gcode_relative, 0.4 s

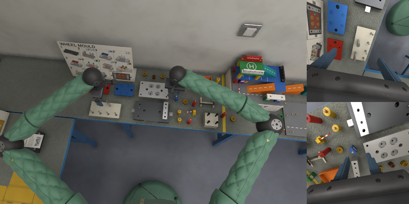R 761 -129 136, -1 0 -100, 19 98 0, 44. L 716 270 201, 0 0 -100, -99 10 0, 110. Base. Camera 280 -7 1248, 35 0 -94, 0 -100 0

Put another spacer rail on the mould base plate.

T1 G91 G1 X70.0 Y-36.7 Z-10.4 A0.1 B-0.2 C-3.5 S43.7
